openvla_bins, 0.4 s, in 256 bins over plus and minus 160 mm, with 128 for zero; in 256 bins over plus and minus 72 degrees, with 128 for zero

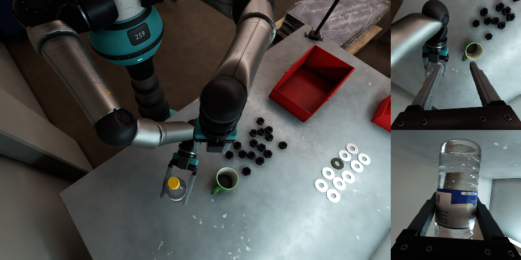R -68 216 625, -29 95 -9, 95 28 -11, 63. L 38 51 503, -2 42 91, 100 4 0, 56. Camera 786, 2 -43 -90

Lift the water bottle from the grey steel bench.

162 104 139 128 123 118 170 94 153 124 128 128 128 179
